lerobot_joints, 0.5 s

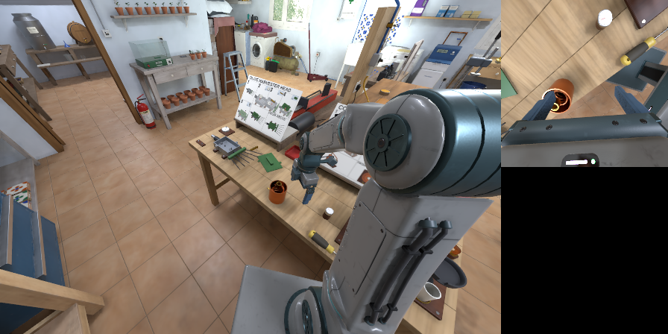R joints -9 11 0 121 0 48 77, 449 61 158, 0 0 -100, -92 -38 0, 110. Torso joints 455. Base. Camera 4 167 690, 70 15 -70, 21 -98 0
{"j1.pos": -8.7, "j2.pos": 11.3, "j3.pos": 0.3, "j4.pos": 121.3, "j5.pos": -0.4, "j6.pos": 47.7, "j7.pos": 76.8, "grip.pos": 100, "t1.pos": 455.0, "forward.pos": 0.0, "left.pos": 0.0, "turn_left.pos": 0.0}

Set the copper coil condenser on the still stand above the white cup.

{"j1.pos": -15.9, "j2.pos": 21.2, "j3.pos": 2.0, "j4.pos": 109.9, "j5.pos": -0.9, "j6.pos": 49.0, "j7.pos": 89.5, "grip.pos": 100, "t1.pos": 455.0, "forward.pos": 0.0, "left.pos": 0.0, "turn_left.pos": 0.0}
